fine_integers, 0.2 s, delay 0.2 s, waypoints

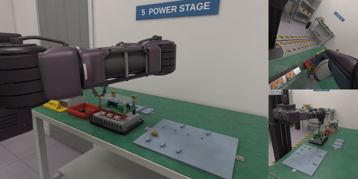R 443 47 127, 0 0 -100, -43 90 0, 17, tips 13 25 105, 20 54 106, 5 54 106, -9 34 55, -18 33 50. Base. Camera -59 -476 324, 80 55 -24, 57 -82 2
44252,4738,12698,6895,-30634,-27,1660,1287,2473,10497,2031,5401,10569,499,5385,10595,-871,3382,5520,-1778,3289,4981,0,0,0

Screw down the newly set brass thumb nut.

44208,4735,12704,2285,-31341,80,3,1390,4064,9887,1914,4596,10220,503,4775,10238,-871,3381,5221,-1740,3290,4733,9,21,-1
